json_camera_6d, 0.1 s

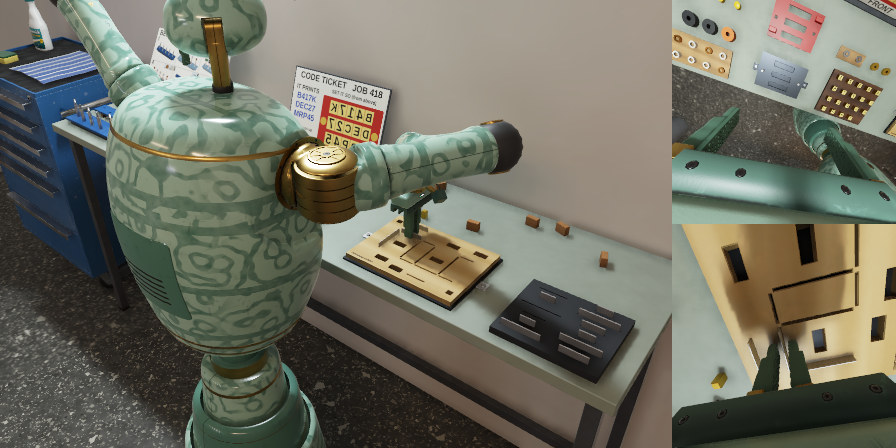R 180 16 1412, 4 84 54, -66 42 -62, 13. L -340 -410 1515, 4 84 54, 83 28 -49, 110. Base. Camera 1692, -3 -84 -54
{"right": {"position": [0.180, 0.016, 1.412], "rotation": [0.749, 0.335, -0.571, -0.662, 0.425, -0.618], "gripper": 0.013}, "left": {"position": [-0.340, -0.410, 1.515], "rotation": [0.559, -0.463, 0.688, 0.828, 0.276, -0.488], "gripper": 0.110}, "base": [0.000, 0.000, 0.000]}

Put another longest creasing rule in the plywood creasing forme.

{"right": {"position": [0.180, 0.014, 1.410], "rotation": [0.748, 0.336, -0.572, -0.663, 0.426, -0.616], "gripper": 0.013}, "left": {"position": [-0.340, -0.410, 1.514], "rotation": [0.559, -0.463, 0.688, 0.828, 0.276, -0.488], "gripper": 0.110}, "base": [0.000, 0.000, 0.000]}
